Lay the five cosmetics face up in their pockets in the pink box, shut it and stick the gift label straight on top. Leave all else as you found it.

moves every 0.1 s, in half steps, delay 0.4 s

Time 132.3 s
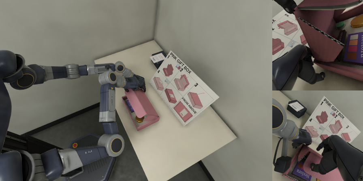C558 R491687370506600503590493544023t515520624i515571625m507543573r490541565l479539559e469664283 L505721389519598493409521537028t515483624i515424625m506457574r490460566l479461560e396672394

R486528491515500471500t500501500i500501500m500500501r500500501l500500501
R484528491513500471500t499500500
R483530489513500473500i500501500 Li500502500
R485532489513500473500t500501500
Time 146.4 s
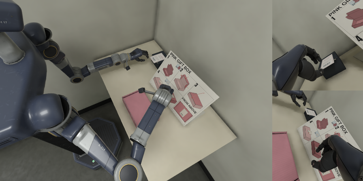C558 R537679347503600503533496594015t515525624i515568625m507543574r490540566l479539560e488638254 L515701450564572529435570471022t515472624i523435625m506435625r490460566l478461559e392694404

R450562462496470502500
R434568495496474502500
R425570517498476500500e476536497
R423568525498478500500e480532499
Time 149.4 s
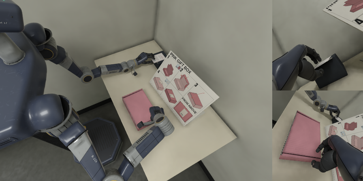C558 R522702328500600501490499599015t515525624i515568625m507543574r490540566l479539560e474653247 L531712458579550535454586479022t515472624i523435625m506435625r490460566l478461559e412689402

Li500505500m500505500
Lt500495500i500505500m500505500
Lt500496500i500505500m500505500
Lt500496500i500505500m500505500
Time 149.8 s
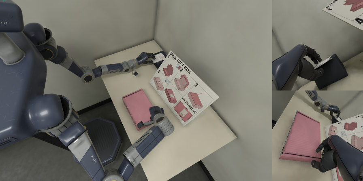C558 R521702328500600501490499599015t515525624i515568625m507543574r490540566l479539560e474653247 L531713458579550535454586479015t515468624i523437625m506438625r490460566l478461559e412689402

Lt500495500i500505500m500505500
Lt500495500i500505500m500505500
Lt500499500i500504500m500501500
Lt500495498i500502499m500503498
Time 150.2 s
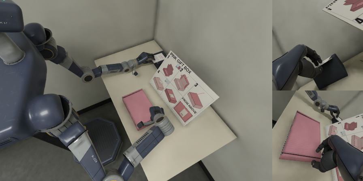C558 R522702328500600501490499599015t515525624i515568625m507543574r490540566l479539560e474653247 L531713458579551535454586479004t515463625i524443625m506444626r490460566l478461559e412689402

Lt501490496i499503498m499505497r500500497l501500498
Lt501487495i499504497m499506496
L498498502t501489496r500500497l501499497
L498492502t501492497i499505498m500507497r500500497l501500497
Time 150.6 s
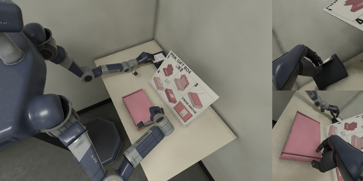C558 R521702328500600501490499599015t515525624i515568625m507543574r490540566l479539560e474653247 L531712458579550535454586479001t515462625i524446626m507446626r490460566l478461559e412689402

L500480502
L502470502r500500497l500500498
L500460502r500500497l500500498
L498448502
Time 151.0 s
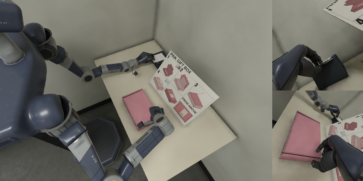C558 R522702328500600501490499599015t515525624i515568625m507543574r490540566l479539560e474653247 L531711458579550535454586479000t515458623i524446625m506446625r491460562l479460556e412689402

L496438500r499499497l500499498
L496436500
L498436502
L498436502r500499499l500499499
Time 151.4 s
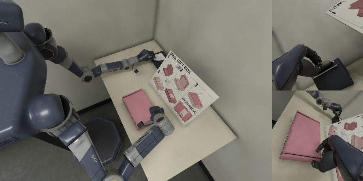C558 R522702329500600501490499599015t515525624i515568625m507543574r490540566l479539560e474653247 L532703458579551535454586479000t515458623i524447625m507447625r491460559l479461554e410690402

L498444500
L496466500
Lm499505497r500498499l500499499
L498498500
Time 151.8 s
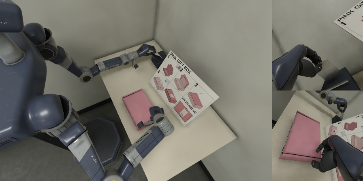C558 R522702328500600501490499599015t515525624i515568625m507543574r490540566l479539560e474653247 L532689458579551535454586479000t515458623i524447625m507447625r490459557l478459552e408690404

hold
hold
L496494494
L485468467
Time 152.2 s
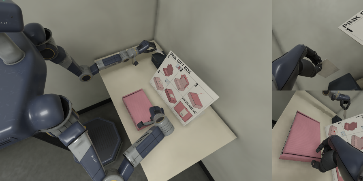C558 R521702328500600501490499599015t515525624i515568625m507543574r490540566l479539560e474653247 L531685458579551535454586479000t515459623i524447625m506448625r490457556l478458551e408690405

L471440435
L465428421
L466428419
R498498500 L467430421
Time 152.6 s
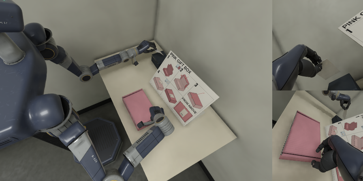C558 R522702329500600501490499599015t515525624i515568625m507543574r490540566l479539560e474653247 L531682455579550535454586479000t515459623i524447625m506448625r490457556l478458551e407691403

L467430423
L467430423
L467430423502500500500e497498472
L467428423e503496476
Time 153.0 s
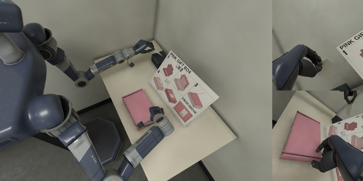C558 R521702328500600501490499599015t515525624i515568625m507543574r490540566l479539560e474653247 L523666437579550535454586479000t515459623i524447625m506448625r490457556l478458551e402693393

L466428419
L466432419
L466436417
L466444413
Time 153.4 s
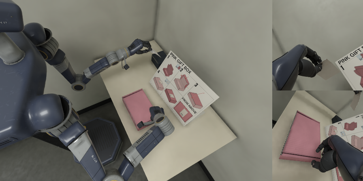C558 R522702328500600501490499599015t515525624i515568625m507543574r490540566l479539560e474653247 L516651419579550535454586480000t515459623i524447625m506448625r490457556l478458551e401693387

L464458409
L464492407
L468528411
L477560421
